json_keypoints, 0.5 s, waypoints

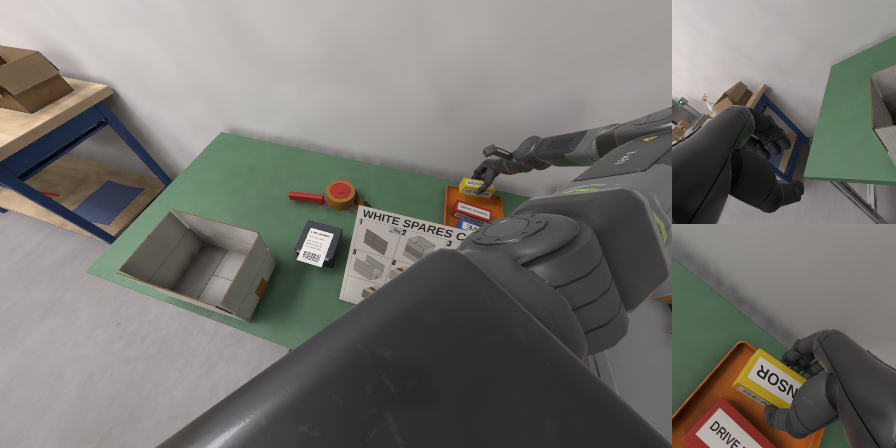R 225 -758 83, -6 18 -98, 71 -69 -17, 40, tips 16 19 124, 21 74 125, 4 74 125, -13 73 121, -28 71 109. L 421 416 336, 32 -11 -94, -88 32 -34, 40, tips 15 -20 125, 21 -74 125, 4 -75 125, -12 -74 121, -27 -77 109. Base. Head -34 57. Camera 48 -41 675, 45 -30 -84, -55 -83 0
{"right": {"points": [232.0, -779.9, 200.8, 204.0, -737.6, 88.0, 246.5, -779.0, 78.0], "thumb": [15.6, 19.1, 124.1], "index": [21.2, 74.5, 125.2], "middle": [3.7, 74.3, 125.0], "ring": [-12.7, 73.2, 121.4], "little": [-27.7, 71.4, 109.3]}, "left": {"points": [382.4, 429.7, 449.0, 394.6, 425.9, 326.1, 447.3, 406.7, 346.3], "thumb": [15.1, -19.6, 124.7], "index": [20.9, -73.8, 125.2], "middle": [4.3, -74.7, 125.1], "ring": [-12.4, -74.3, 121.5], "little": [-27.5, -77.1, 109.4]}, "base": [0.0, 0.0, 0.000], "head": [-0.587, 0.992]}

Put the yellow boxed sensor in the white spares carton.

{"right": {"points": [219.7, -763.6, 315.6, 198.6, -725.6, 201.5, 232.8, -754.7, 194.5], "thumb": [16.2, 37.7, 120.1], "index": [21.0, 63.0, 123.2], "middle": [3.9, 69.0, 123.8], "ring": [-12.5, 70.5, 120.7], "little": [-27.6, 71.2, 109.3]}, "left": {"points": [382.3, 430.1, 448.9, 394.6, 426.3, 325.9, 447.2, 407.0, 346.2], "thumb": [15.2, -19.7, 124.7], "ring": [-12.3, -73.6, 121.2], "little": [-27.5, -77.2, 109.4]}}
